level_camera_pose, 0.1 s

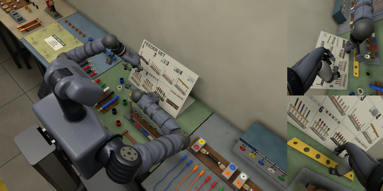R 38 1167 809, 0 100 0, 72 0 69, 52, tips 15 14 124, 24 80 125, 6 81 125, -10 40 66, -21 39 59. L -55 960 887, 2 99 12, -98 0 20, 9, tips 17 -30 106, 18 -64 108, 6 -43 74, -10 -40 66, -22 -39 59. Base. Camera 2027, 0 80 60, 100 0 0
R509792452500600500572500569052t500500500i500500500m500500500r500500500l500500500 L486740472502599512402500520009t500500500i500500500m500500500r500500500l500500500 B500500500

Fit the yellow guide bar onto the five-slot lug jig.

Rm500499500r500500499 L486740472502599512402500520010i500500499m499500500
